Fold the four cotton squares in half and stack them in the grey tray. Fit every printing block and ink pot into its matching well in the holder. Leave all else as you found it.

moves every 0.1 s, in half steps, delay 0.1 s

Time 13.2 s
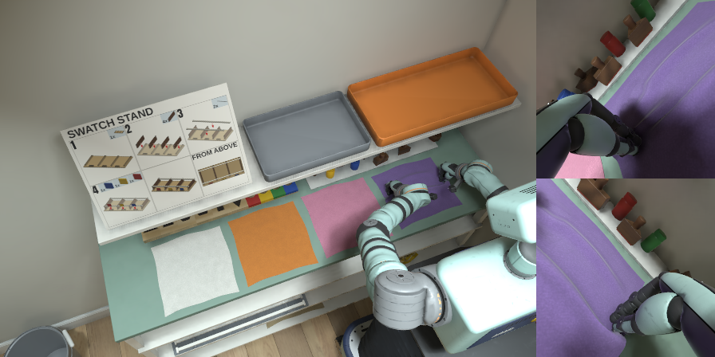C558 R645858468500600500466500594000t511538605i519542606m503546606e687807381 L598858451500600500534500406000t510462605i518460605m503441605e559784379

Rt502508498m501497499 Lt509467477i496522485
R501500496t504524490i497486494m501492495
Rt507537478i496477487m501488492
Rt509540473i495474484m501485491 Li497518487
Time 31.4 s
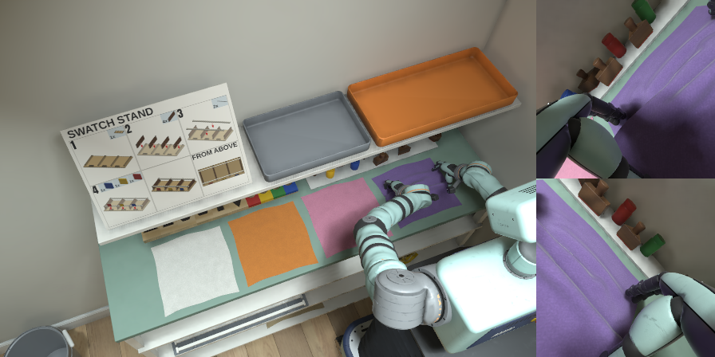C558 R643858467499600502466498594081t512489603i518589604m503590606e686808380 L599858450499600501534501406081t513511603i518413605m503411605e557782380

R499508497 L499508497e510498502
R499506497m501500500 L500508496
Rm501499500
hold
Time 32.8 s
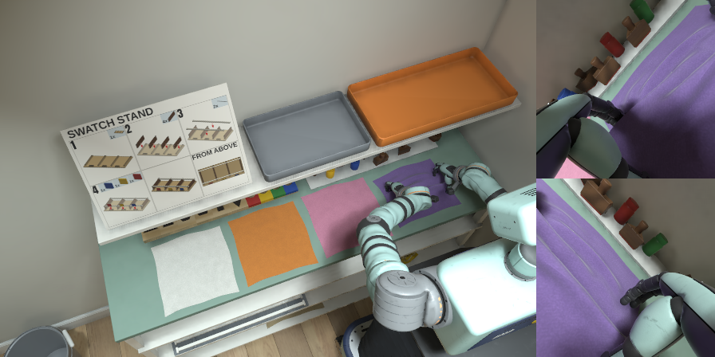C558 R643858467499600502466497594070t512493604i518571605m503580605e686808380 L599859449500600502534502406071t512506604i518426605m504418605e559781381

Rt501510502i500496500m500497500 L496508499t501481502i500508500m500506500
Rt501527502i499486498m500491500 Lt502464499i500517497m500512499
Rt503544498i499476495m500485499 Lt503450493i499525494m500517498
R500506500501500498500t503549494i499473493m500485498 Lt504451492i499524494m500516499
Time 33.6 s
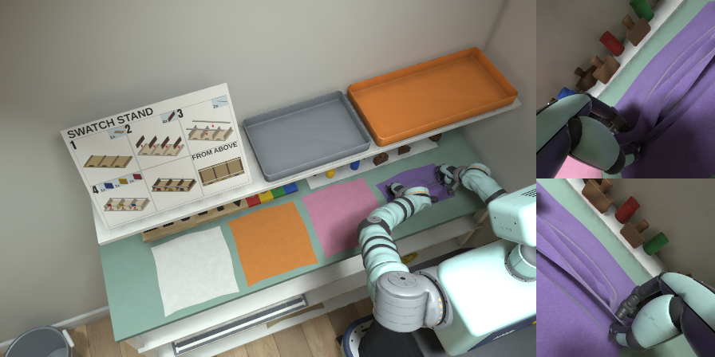C558 R643859467500600502466498594008t513532602i518544599m503561603e686808380 L599859450500600502534502406006t514465600i517453601m504439602e559781381

R501504498i499484494m500488498 Lt504477487i500519492m500508499
Rt504527485i498482492m501490498 Lt504475486i500520491m500508498
Rt504526486i498483493 Lt504477487i500520491m500508498
Rt503521490i499486495m500494499 Lt503480491i499517494m500506499
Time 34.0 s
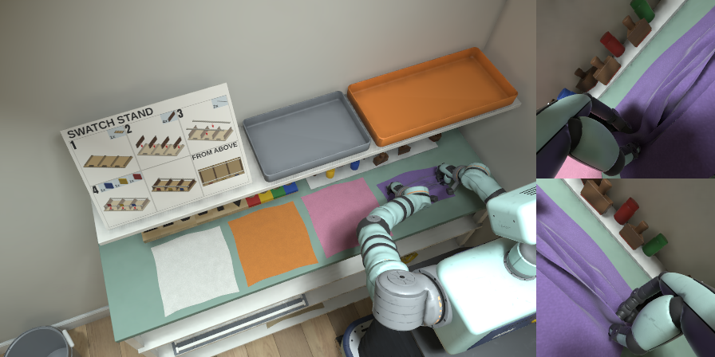C558 R643859467499600503466497594002t513531602i517541602m503549602e686808380 L599859450500600502534502406002t513467601i517455602m504450602e559781381

Rt502516494i499489496m500497500 L501506496t502486495i499513496m500503500
Rt502511497i499492498m500498501 Lt501490497i499510498m500502501
Rt502508498i500494499m500499501 Lt501493499i500508499m500501501
Rt501506499i500495499 Lt501495499i500506499
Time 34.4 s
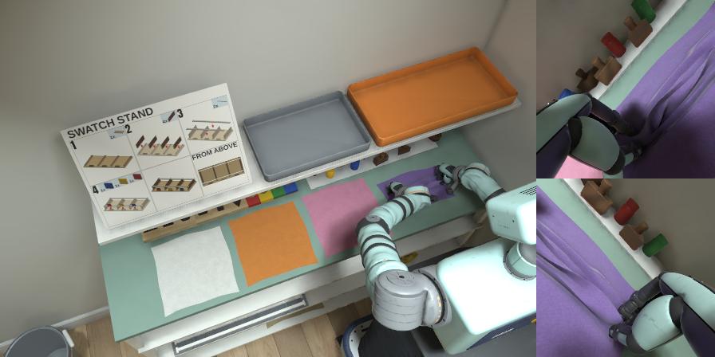C558 R643859467499600503466497594001t512530603i517540604m504547603e685808380 L599858450500600502534502406002t513469603i517457604m503452603e559781381

Rt501505499i500496499m500499501 Lt501496500i500505499
Rt501503500i500497499m500499501 Lt500497499i500504499
Rt501502500i500498499 Lt500498500i500503500m500500501
hold
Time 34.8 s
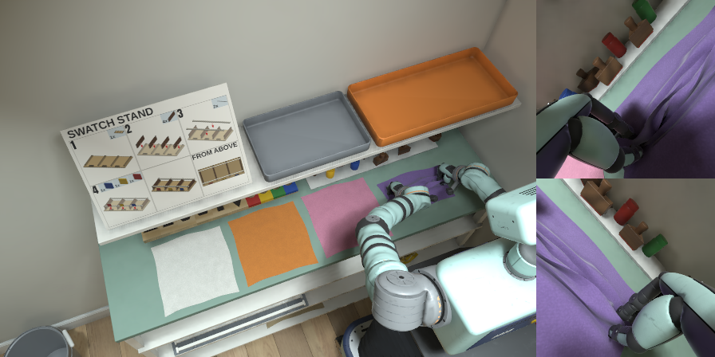C558 R643858467499600503466497594002t512529604i518540605m504547605e686808380 L599858450500600503534502406003t513470604i518458605m503452604e559781381

Lt500499500m500499501
Rt501501500 Lt500498500m500500501
L501510496t500499500
Rt501500500i499500500m500501500 Lt500500501i500501500m500499501
Rt500488503i501515504m499513503 Lt500512502i501486503m500487503
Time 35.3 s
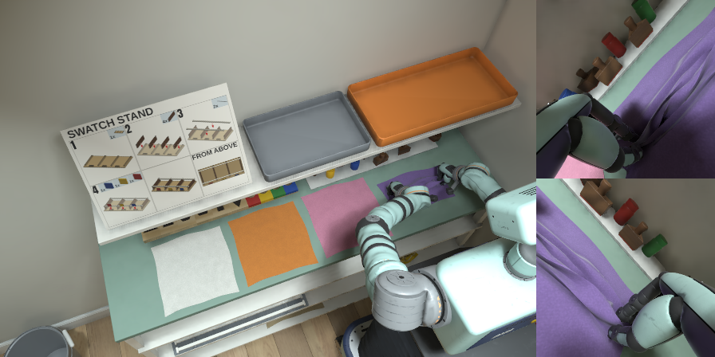C558 R643858467499600503466497594002t512529604i518539604m504547605e685808380 L599858450500600502534502406003t512470604i518458605m503452605e559781381

Rt501471502i501533504m500527503 Lt500530502i500468503m500470503
Rt501463500i500543500m500537501 Lt500539500i500458500m500465502
Rt501459496i499541497m500534498 Lt501541497i499458497m500463498
Rt501460492i498535491m500529494 Lt501542492i499467492m501471495
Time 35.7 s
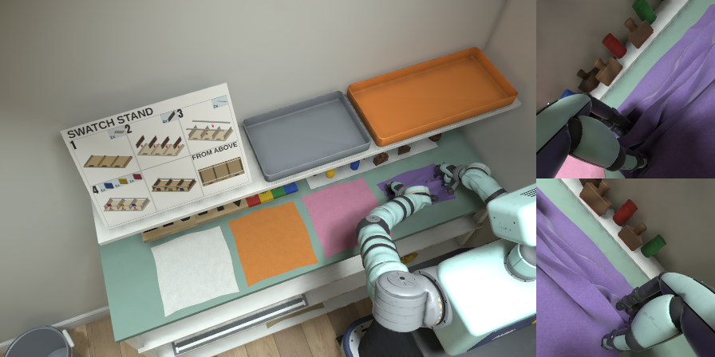C558 R643858467499600503466497594044t512516607i518571608m503576608e686808380 L599858450500600502534502406041t512480607i518427608m503426608e559781381

Rt501460489i500516495m500511497 Lt501545489i500488496
Rt502463487i500504498m500502499 Lt502547485i500496498m500498499
Rt502472487i501496501m500496501 Lt502542483i500502501m500505502
Rt501488493m500495502 Lt502529484
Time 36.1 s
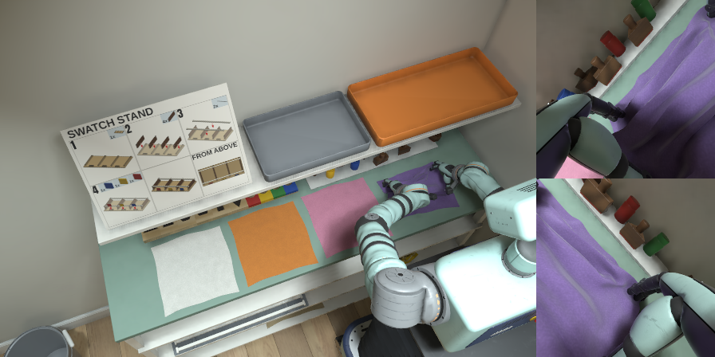C558 R643859468500600502466498594081t513478598i517591603m504595603e685808380 L598859451500600501534501406081t513517601i517410604m504403603e558781381

Rt499510505i500499501 Lt500496502m500509503
Rt499516509m500493503 Lt498487507m500511503
Rt499515508m500492503 Lt498485508i501502501m500512503
Rt500509504m500491502 Lm500513503
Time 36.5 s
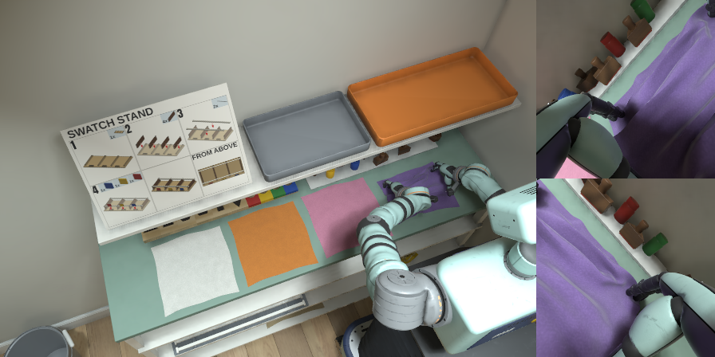C558 R643859467499600503466497594081t513482600i518590604m503594604e686808379 L599859450499600503534503406081t514519600i517410604m504403604e559781381

Rt500507503 Lt499492503m500514502
Rt500507502m500491501 Lt499492503m500515502
Rt499507502m500491501 Lt499491503m500516502
Rt499508502 Lt500491503m500515502
Rm500491501 Lt500491503m500515502
Rt500508503m500491502 Lt500491503m500515503
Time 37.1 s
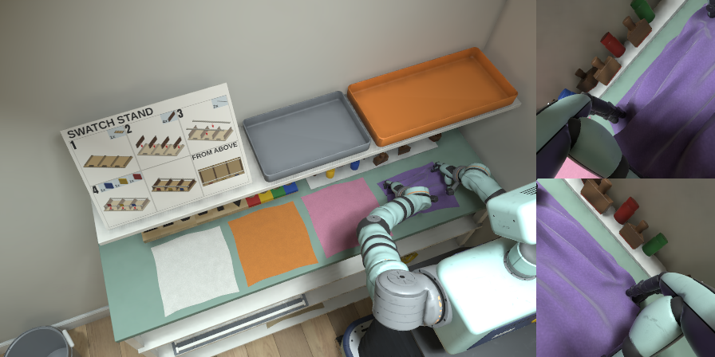C558 R643859467499600503466497594081t513487602i518589604m503591605e686808380 L599859450499600503534503406081t513514602i518412605m503408604e559781381

Lt500490503
Rt500508503 Li500499500
Lt500490503m500514503
Rt500508502 Lm500515502
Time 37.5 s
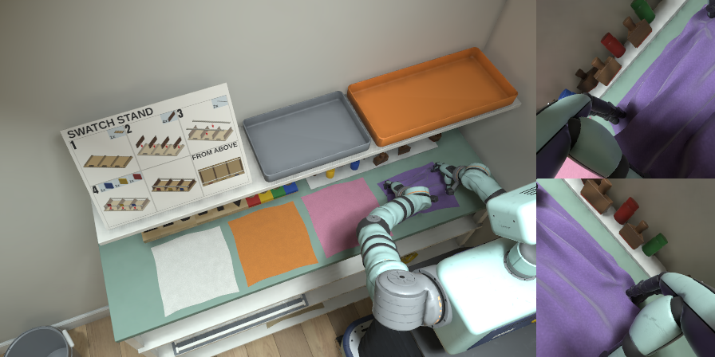C558 R643859467499600503466497594081t513488603i518589604m503589605e686808380 L599859450499600503534503406081t513512603i518412605m503409605e559781381

R501504498t500508502 L499506497
R501500498 L499502497
R501492498498500499500t500508503 L499496497t500491502
R501482498 L500486496496500499500
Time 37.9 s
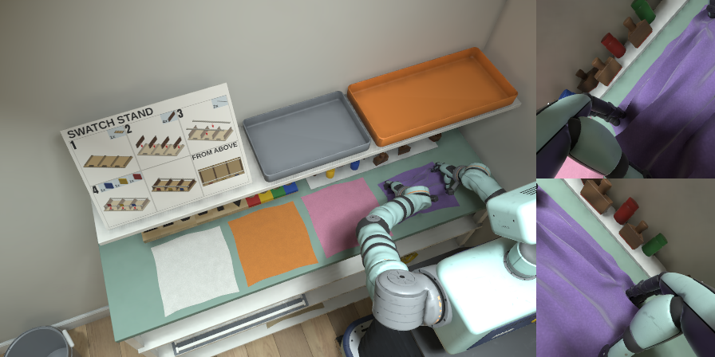C558 R643858467500600503466497594081t513492604i518589604m503587606e686808380 L599858450499600502534503406081t513508604i518412605m503414606e559781381

R500474500498500499500t500503501m500498500 L500476496t500497501m500508501
R497472501496500499500t500495499m500505499 L498472499498500499500t500505499m500497500
R494476504494500498500t500493498m500507499 L499476504496500499500t500507499m500489499
R493482512493500497500t500493498m500506499 L496482509493500497500t500507498m500488498
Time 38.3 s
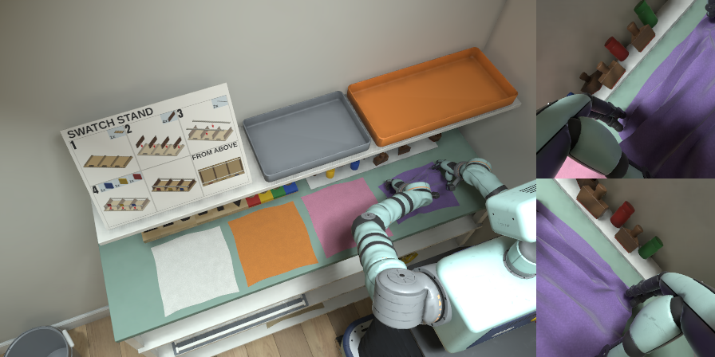C558 R643854468500600500466500594080t513495605i518589604m503585606e686807380 L599854450500600500534500406076t513505605i518412605m503421607e556780382

R490488520491500496500 L495488513489500496500
R487490523489500496500 L496492516489500496500e516480515
R488490519491500496500 L497492514491500496500e518478515
R493492512494500498500 L498492510494500498500e513484511
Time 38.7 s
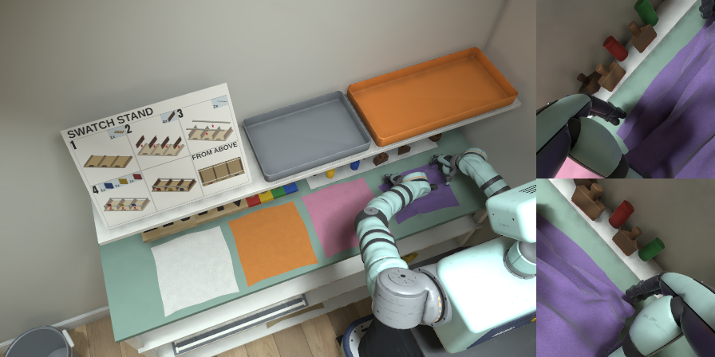C558 R641852472503600492466508594081t513490603i518589604m503589605e682806387 L598852454502600492534492406081t512510603i518412605m503411605e557777384

R494494504 L499494504e508490507
hold
R499496497500500500500
hold
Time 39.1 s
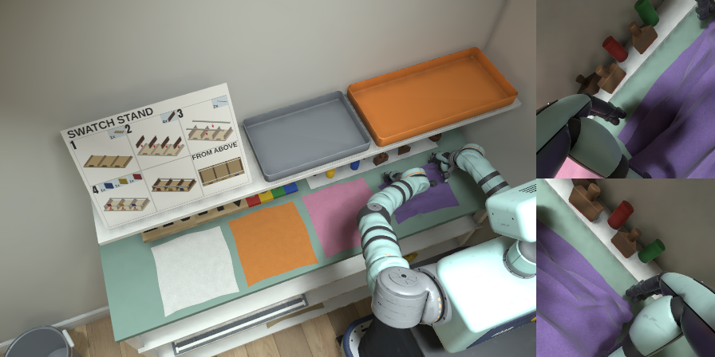C558 R640851473503600491466510594081t513490603i518589604m503589605e681805390 L598852455503600491534490406081t512511603i518412605m503411605e559774386

hold
L499496497
R499494497
R499494497e500514504 Le489510506
Re502526505 L499496497e479518509
Re500532504 Le476522512
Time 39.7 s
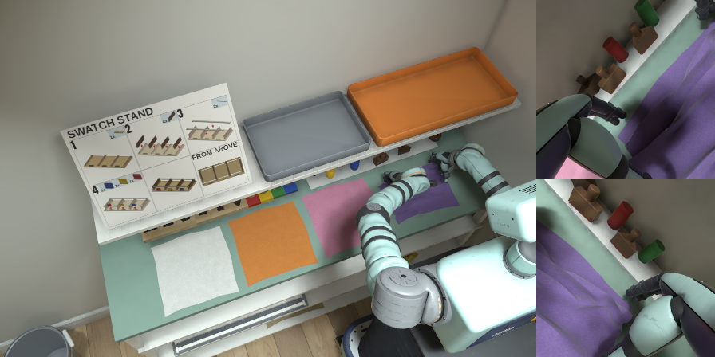C558 R640851473503599490466510594081t513490603i518589604m503589605e681805391 L598851455503600491534490406081t512511603i518412605m503411605e558775386

Re500534506 L498492499e476520512
Re499538508 Le475524514
Re499540508 Le475528514
Re496540509 Le477528515
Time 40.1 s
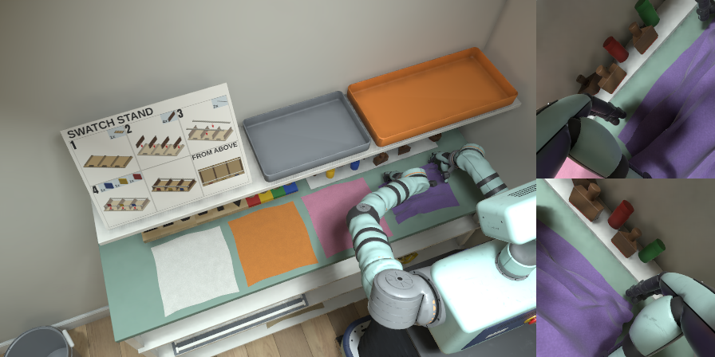C558 R640851473503599490467510594081t513490603i518589604m503589605e681813391 L598851455503600491534490406081t512511603i518412605m503411605e552780389

Re496540511 L499496497e479528516
Re495538513 Le482526514
Re495534513 Le484524513
Re496528511 L499498497e489520511
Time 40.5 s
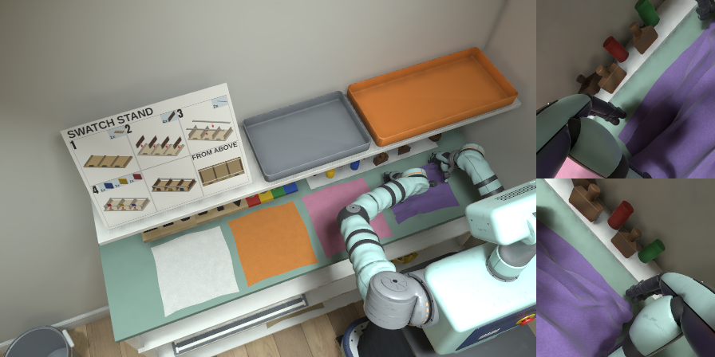C558 R640851473503599491466510594081t513490603i518589604m503589605e681823393 L598851455503600491534490406081t512511603i518412605m503411605e547786392

R499498497e496522509 Le492516510
Re497516507
L499498497
hold
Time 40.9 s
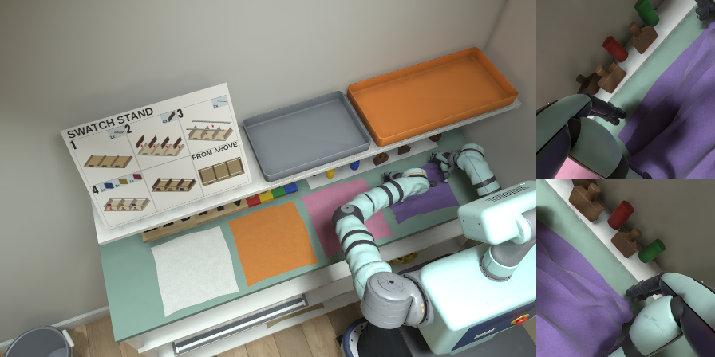C558 R640851473503600491466510594081t513490603i518589604m503589605e680828394 L598852455503600491534490406081t512511603i518412605m503411605e544790394

hold
hold
hold
hold
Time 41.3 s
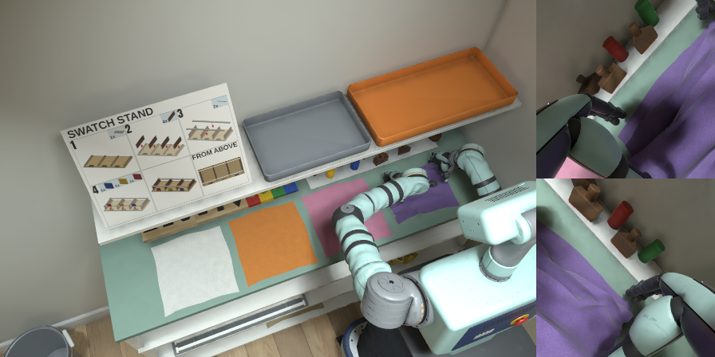C558 R640851473503599490466510594081t513490603i518589604m503589605e680828395 L598851455503600491534490406081t512511603i518412605m503411605e544790394

R499502497 L500502496
R499508497 L500506494498500499500
R501516498 L501514492
R501520498 L502520490
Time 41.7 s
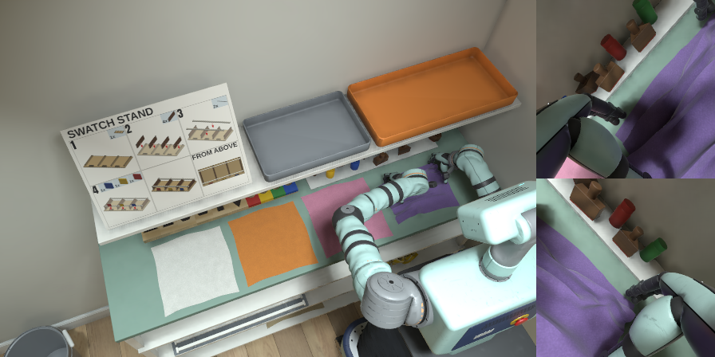C558 R640853473503599490466510594081t513490603i518589604m503589605e680828394 L598853454503599490534489406081t512511603i518412605m503411605e544791394

R499520497 L501520492
R499516497 L500516496
R499508497 L499508497
R499504497 L499504497
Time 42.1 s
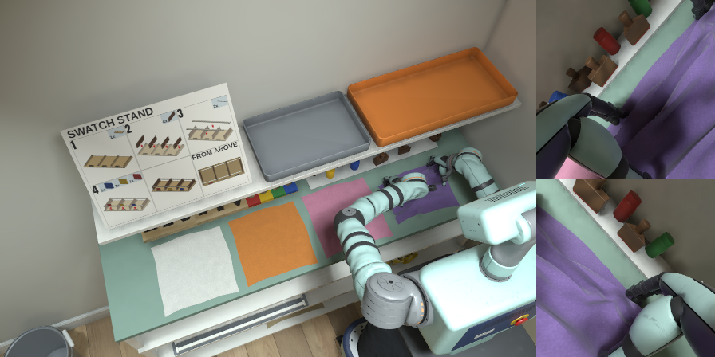C558 R640857474503600491467510594081t513490603i518589604m503589605e681829393 L599857453503599490534489406081t512511603i518412605m503411605e546793393

hold
L498504499m500500501
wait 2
R498504499m501501500 L498504499
R497504501 L497504503
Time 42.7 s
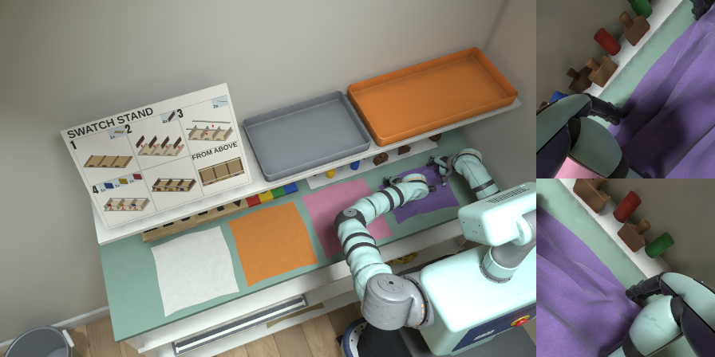C558 R640857474503600492467509594081t513490603i518589604m503589605e681829393 L599857453503600491534491406081t512511603i518412605m503411605e546793393

R498504506 L495504509m501499501
R496504509496498499500m501502501 L493504512
R494502510 L492504514m501495500
R494504510m501505500 L492504516m501492499
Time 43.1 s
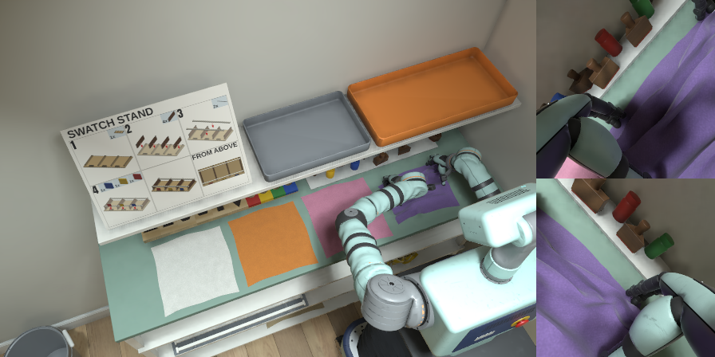C558 R640857475504600491466509594081t513489603i518589604m503585605e680828394 L598857455503600491534491406081t512511603i518412605m503417606e547793393

R494504510m501508500 L491504518m501488499
R494504510m501511499 L491504518m500486498
R493504512m501513499 L492504516m500485498
R495506513m500514498 L492506516m500485498
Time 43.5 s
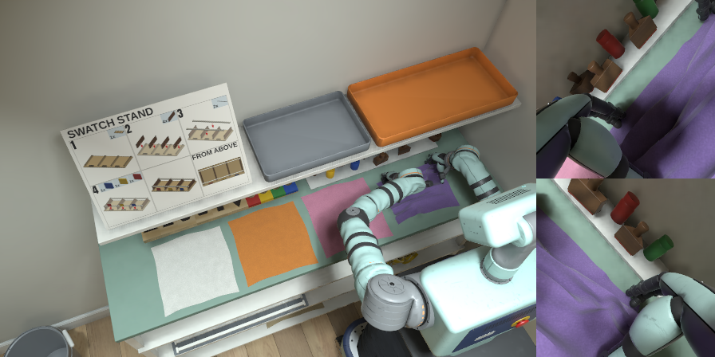C558 R639857477504600491466510594081t513489603i518589604m504582606e679827396 L597857458503600491534490406081t512511603i518412605m504416606e548792394

R495506513m500515498 L491504518m500486498
R495506513m500516497 L491504518m500485498
R495504513m500516497 L491506518m500487497
R493504512 L491504518
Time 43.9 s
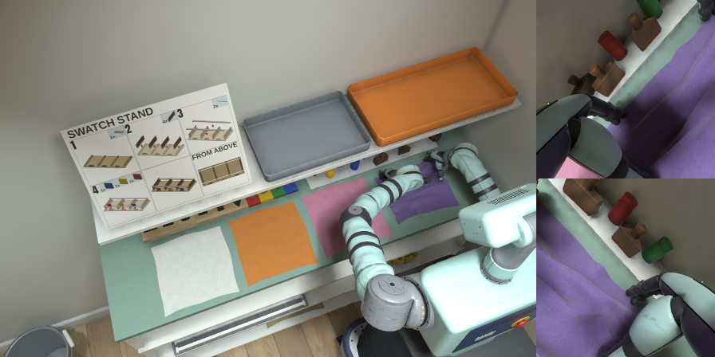C558 R638857479504600491466509594081t513489603i518589604m504587605e679826399 L596857462503600491534490406081t512511603i518412605m504410606e550791394

R493504512m499511498 L492504516
R496504511 L492504516
R496504509m499506499 L492504516m499493499
R494504510 L492504514m499495499
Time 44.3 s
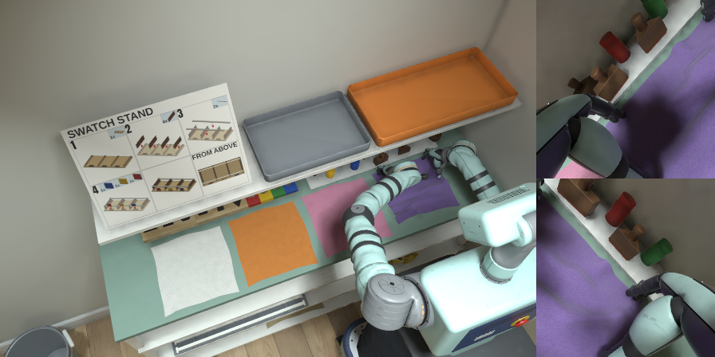C558 R637857482504600491466509594081t513489603i518589604m504594604e678826401 L595857465503600491534490406081t512511603i518412605m504406604e551791395

R496504509m500504499 L493504512
R498504506m500503499 L495504509m500496499
Lm500496500
Rm500503500
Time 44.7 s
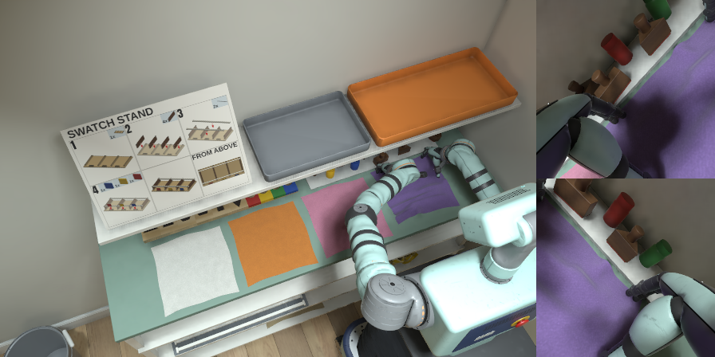C558 R637857483504600491466509594081t513489603i518589604m504593605e677825402 L594857467503600491534491406081t513511603i518412605m503408605e553790395

Rm500503500 L496504500m500496500
Rm500502500
R498502499 L496502499
R498494499m499502500 L496494499
R498484499m500501500 L496486499m500496499
R498476499m500499500 L498478499m500501500
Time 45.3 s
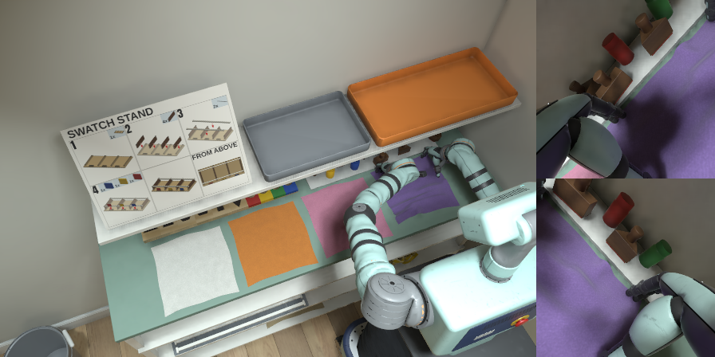C558 R637857483504599491466510593081t513489603i518589604m503594605e677825402 L593857468503599490534490406081t513511603i518412605m503406605e553790395

R500474496m500497500 L499474497m500504500
R500482494m500497500 L500480494m500505501
hold
hold
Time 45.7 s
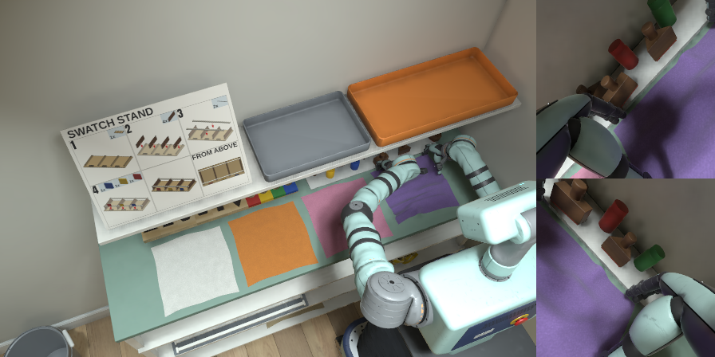C558 R637853483504599490466510593081t513489603i518589604m503591605e677824403 L594853468503599490534490406081t513511603i518412605m503409605e551788396

R498498499
Rt500503501i500497501m500496501 Lt500497501i500503501m500503500
R500496496t500508501i500492501m500490500 L500496494t500492502i500509501m500508500
R502494490502500501500t500511501i500489501m500487500 L500496489503500499500t500489501i500512500m500511499
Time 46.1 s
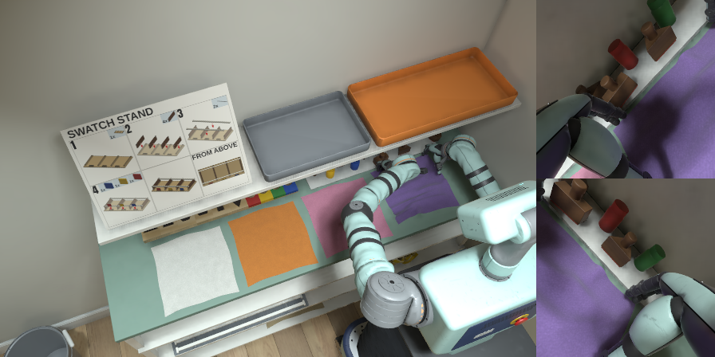C558 R637853483504599490466511593081t513491604i517588605m503588605e676824403 L594853468503599490534489406081t513510604i518414605m503412605e551788396

R505492482506500502500t500512500i500488500m500488500 L502494484504500500500t500488501m500511500
R509492478506500502500t500512500i500489500m500487500 L504492478506498502500t500490500i500504498m500512500e485498501
R509492478506500502500t500502500i500499500m500499500 L505492476506498502500t500490499i500506499m500511500
R509494478506500502500t500512500i500492500m500495500 L505492476506500502500t500497500i500505500m500505500
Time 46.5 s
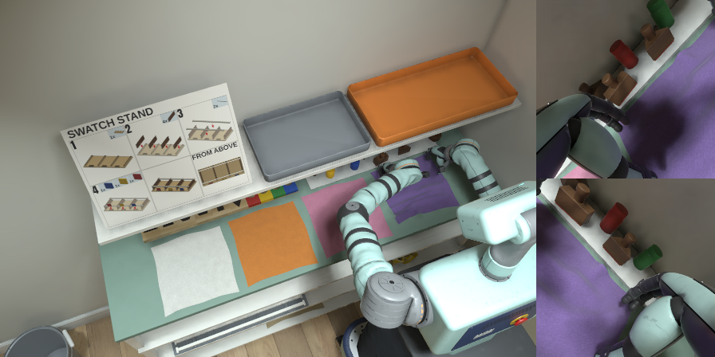C558 R638852480502600493466507594055t513505604i517573605m503573605e678826400 L595852464503600494534493406058t513496605i518425605m503426605e548789396

R509494478506500500500t500503500i500498500m500498500 L505494476506500502500t500496500i500506500m500503500
R509496478504500500500t500504500i500496500m500495500 L505496476504500501500t500496500m500502500
R509498478504500501500t500508500i500495500m500496500 L505498476502500501500t501484498i499509499m500506499
R509500478t501522496i500485498m500492499 L506500474502500501500t500498500i500501500m500501500
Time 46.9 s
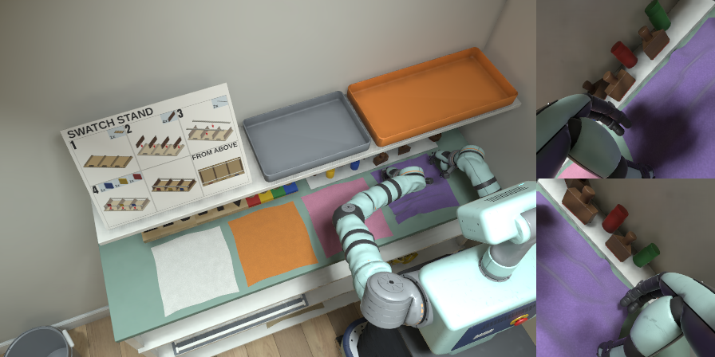C558 R640852476501600498466503594048t513510605i517570605m503570605e681829394 L596852460501600497534497406046t513490605i518432605m503431605e545790395

R509500478504500501500t500504500i500497500m500498500 L506500474504500501500t500502500i500499500
R507500477t500493500i500504500m500501500 L505500476
R506500479502500501500 L507502477502500501500
R508502479504500501500 L507502477502500501500
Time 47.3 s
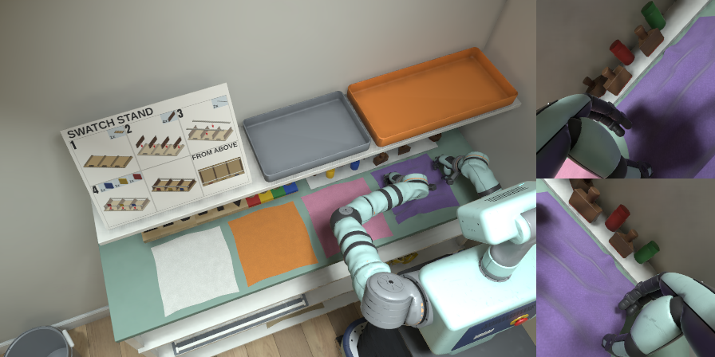C558 R642852471500600500466500594038t513515604i517566605m503567605e684830389 L597852455501600499534499406044t513489604i518432605m503432605e543792393

R506500485 L505500482502500501500
R502498490 L502498488
R500498494
hold
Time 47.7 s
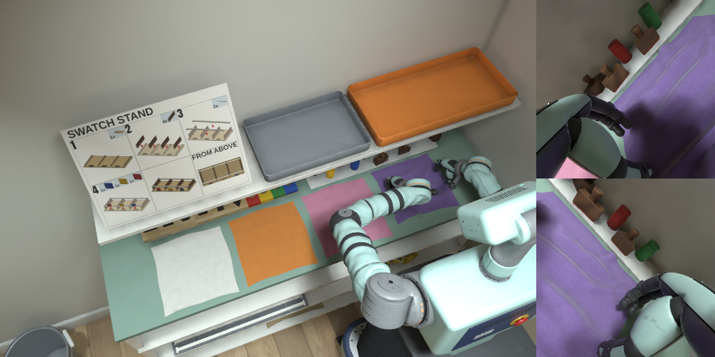C558 R643853469500600502466498594045t513510604i517568605m503568605e686831385 L598853452500600501534500406045t513489604i518432605m503432605e543793392

hold
R499502497 L499502497
R499508497 L499506497
R499514497 L499514497
R499520497 L499522497
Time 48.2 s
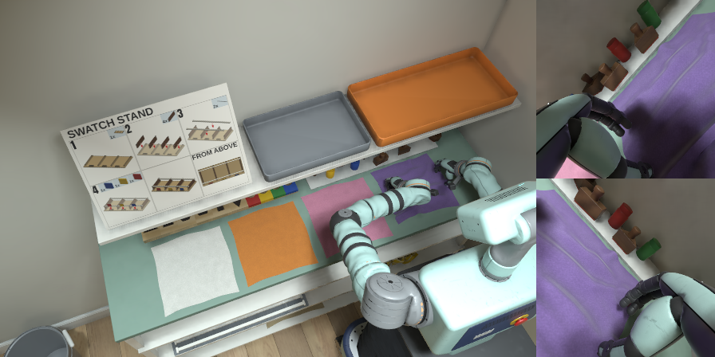C558 R643854469500600501466499594045t513510604i517568605m503568605e686831385 L598854452500600500534500406045t513490604i518432605m503432605e543794392

R499518497 L499520497
R501514498 L499514497e504500500
R501508498 L499508497
R499508497 L499506497
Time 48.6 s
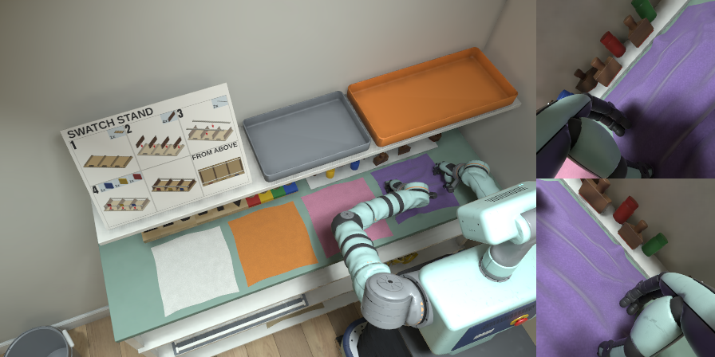C558 R643858469500600501466499594045t513510604i517568605m503568605e686831384 L598858452500600500534500406045t513490604i518432605m503432605e544795392

hold
hold
Rt500503500i500497500m500498500 Lt500497500i500503500m500502500
Rt500509500i500492500m500492500 Lt500491500i500509500m500508500
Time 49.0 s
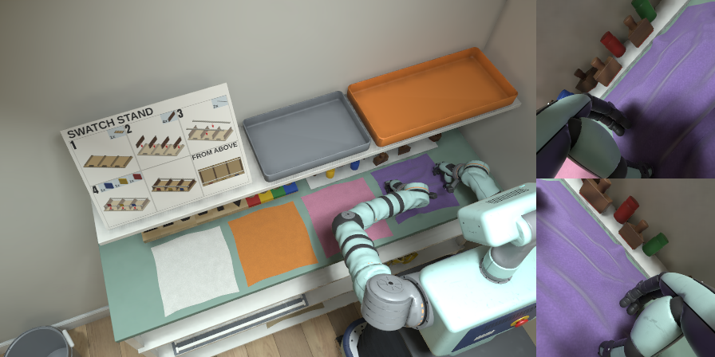C558 R643858468500600501466499594045t512511604i517568605m503568605e686831384 L598858452500600500534500406045t513489604i518432605m503431605e544795392

Rt500512500i500488500m500488500 Lt500488500i500512500m500512500
Rt500509500i500488500m500488500 Lt500494500i500512500
Rt501500500i500488500m500489500 Lt500501500i500510500m500512500
R501508503t502517497i500491498m500497499 L497508501t500501500i500505500m500505500
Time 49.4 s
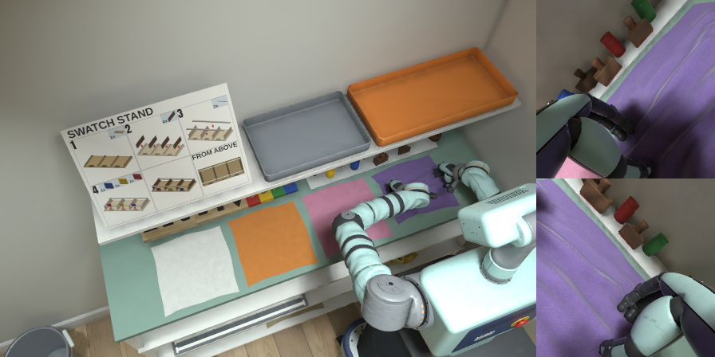C558 R643858468500600501466499594033t512512605i517560606m503557605e686831384 L599858451500600500534500406033t513488605i518442606m503441605e544795392

Rt503533490i500481493m500493496 Li500501500m500505501
Rt505545482i499474488m501490495 Lt500490499i500506498m500501499
Ri499480491m501490496 Lt502473494i499516495m500506497
Rt503525488i499486494m500491498 Lt504460486i499524489m501512494
